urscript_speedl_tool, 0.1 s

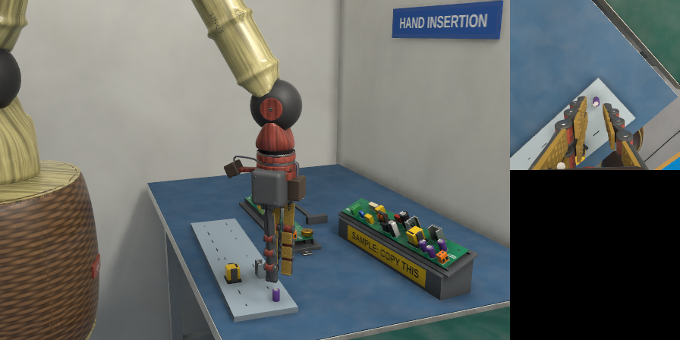R 30 392 844, -1 100 1, -42 0 -91, 24. Base. Camera 466, 0 25 97, 100 2 0

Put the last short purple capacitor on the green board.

speedl(in_tool([0.002, 0.005, 0.013, 0.00, 0.00, 0.00]), a=5)
rq_move(208)
set_base([0.000, 0.000, 0.00])
